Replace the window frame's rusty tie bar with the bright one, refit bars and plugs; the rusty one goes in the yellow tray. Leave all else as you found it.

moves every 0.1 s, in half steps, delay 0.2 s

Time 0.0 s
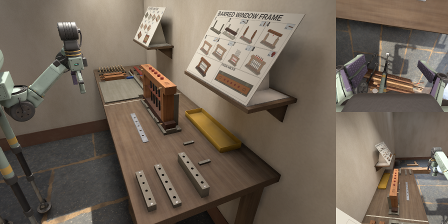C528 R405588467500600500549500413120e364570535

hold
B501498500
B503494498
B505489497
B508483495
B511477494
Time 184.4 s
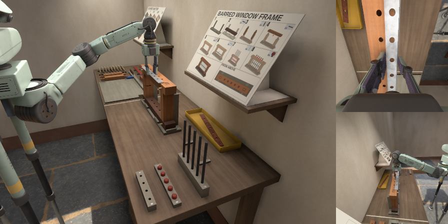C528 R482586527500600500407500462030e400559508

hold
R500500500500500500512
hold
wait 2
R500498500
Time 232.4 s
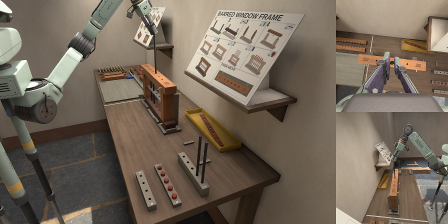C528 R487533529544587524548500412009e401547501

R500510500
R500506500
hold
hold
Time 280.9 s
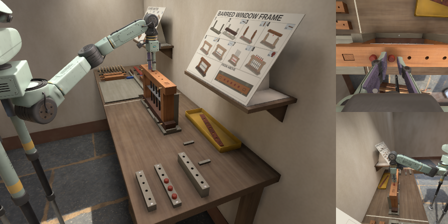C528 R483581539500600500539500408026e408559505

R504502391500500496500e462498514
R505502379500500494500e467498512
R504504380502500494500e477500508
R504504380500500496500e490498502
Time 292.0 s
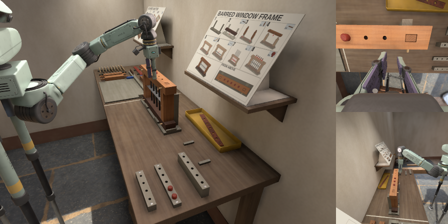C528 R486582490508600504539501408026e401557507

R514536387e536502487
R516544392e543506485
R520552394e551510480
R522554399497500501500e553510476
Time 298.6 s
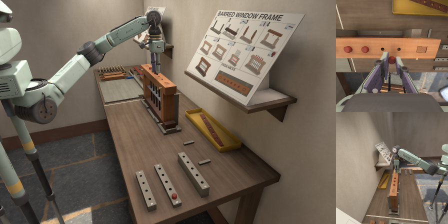C528 R492578513501600499539499408017e411556502

R504502510502500501500
hold
hold
hold
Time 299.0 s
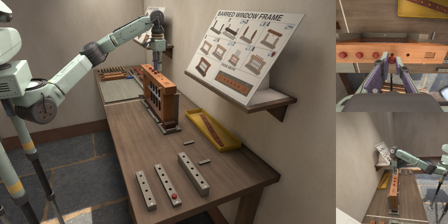C528 R492578518500600500539500408017e413557501

hold
R500502500
R502506501
R502508501
R500512500
R500512500
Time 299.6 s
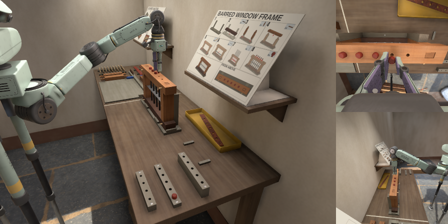C528 R493579518500600500539500408017e413557502

R500512500
R500512500
R500510500
R500508500
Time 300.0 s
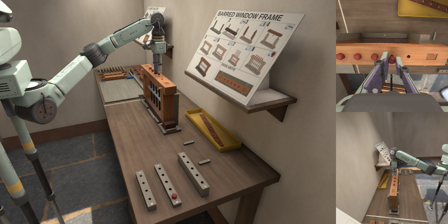C528 R493581518500600500539500408017e412559503

R500508500
R500508500
R500510500
R500510500
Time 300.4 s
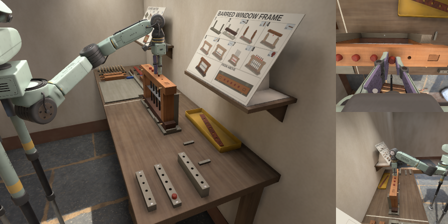C528 R493583518500600500539500408017e412560504

R500512500
R500510500
hold
hold
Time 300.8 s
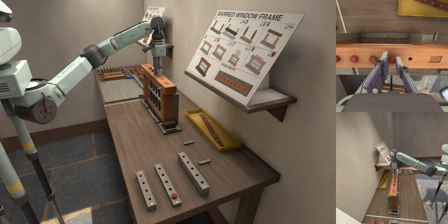C528 R493585518500600500539500408017e411561504

hold
R500500500500500500510
R500500500500500500509
hold
hold
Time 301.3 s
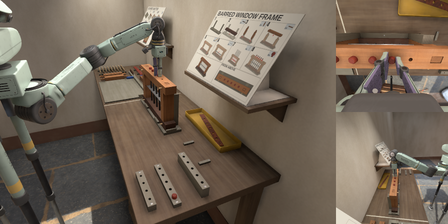C528 R493586518500600500539500408020e411561504

R498490499
R500472496
R497466481501500498500e498478490
R492476456502500496500e483482499
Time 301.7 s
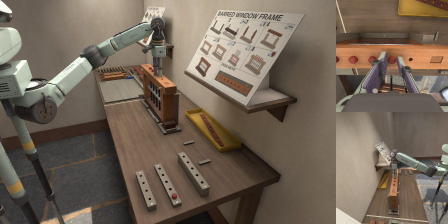C528 R492584518500600500539500408026e411560504

R487492432502500494500e469490511
R484500407503500493500e465498516
R480504390503500493500e468498515
R480508386503500493500e476498510
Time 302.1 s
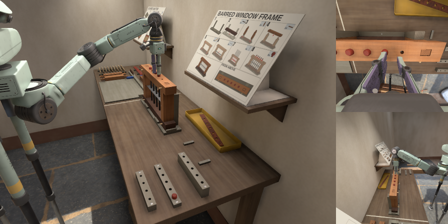C528 R491580507503600502539500408026e406557505

R485514384500500494500e490498502
R494522385e506498496
R503530389498500499500e521500491
R512538392e536502487
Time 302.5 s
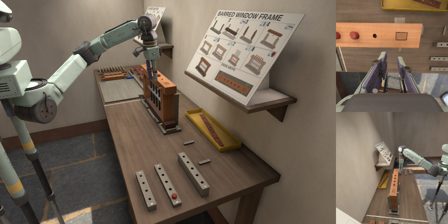C528 R487582484508600504539501408026e403557506

R519546391e547506480
R523548397497502501500e553508476
R524550395497502503500e559510472
R523550397e561510469
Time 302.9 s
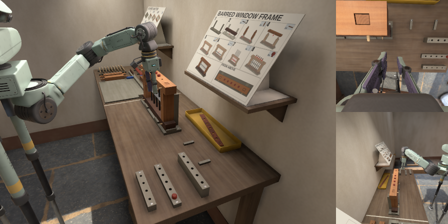C528 R490591462508600504539501408026e412557502

R523550397497500501500e560510464
R525550398499500502500e563510457
R524548400498500504500e565512453
R524548400e564516449
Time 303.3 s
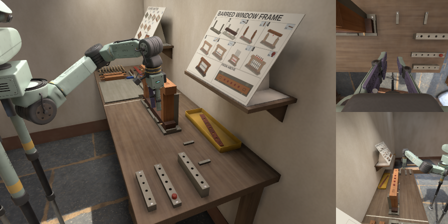C528 R495601440506600503539500408026e425559494

R523550397497500501500e564518444
R522550399497500501500e559516442
R525550398497500501500
R524550400497500501500
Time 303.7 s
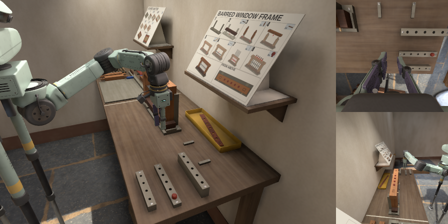C528 R500611419504600503538501408026e439562482

R524548400497500501500
R523548401497500501500e548522427
R522550399497500501500e546524420
R525550398497500501500e544530414
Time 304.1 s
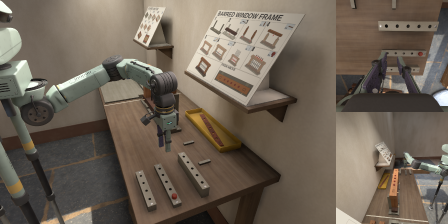C528 R505622398502600501539501408026e451567467

R523554403e539534417
R520560415499500502500e529536423
R515562437e521536444
R510558465e511532472
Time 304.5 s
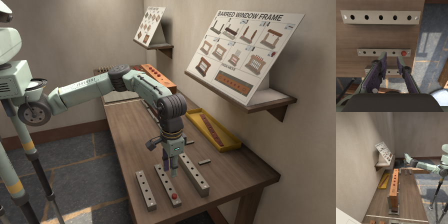C528 R509633377500600501539501408026e459574449

R505542489e504520495
hold
hold
hold
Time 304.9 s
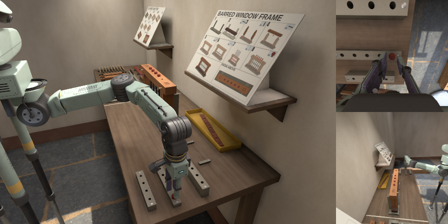C528 R511643371500600501539501408026e460579445

R500500500
R500510500
R500526500
R500530500500500500485
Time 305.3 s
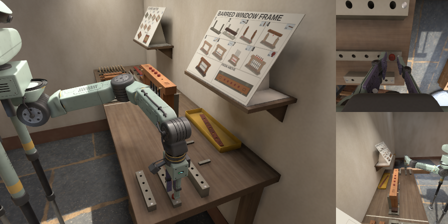C528 R511643371500600500539500408026e460579445

R500518500
hold
hold
hold
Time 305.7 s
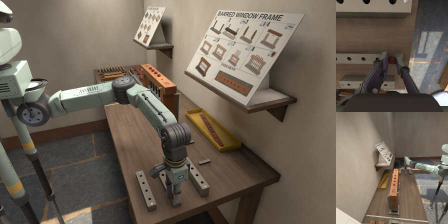C528 R511647371500600500539500408018e461581446

hold
hold
hold
R499480502
R498458504
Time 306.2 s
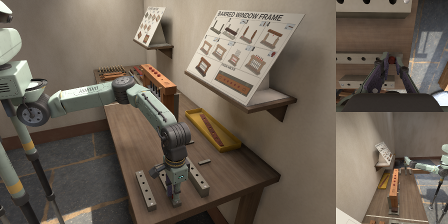C528 R511647371500600500539500408017e461581446

R495440517
R493436534500500500500e485462531
R487438564e476458557
R480442585501500498500e468460578
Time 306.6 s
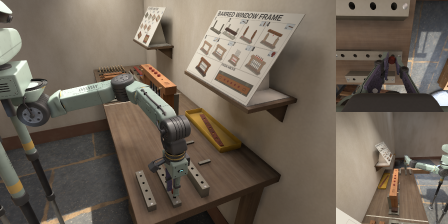C528 R510639373500600500539500408017e459576449

R477446599e461468588
R476446600503500499500e457468584
R477448599503500499500e453470578
R477446599e448470574
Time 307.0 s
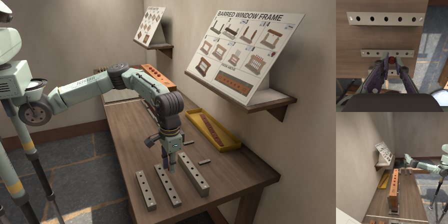C528 R506626391502600500539499408017e451568466

R478446601e445474570
R478444601501500498500e442476567
R478446601e442478562
R476446600503500499500e440480557
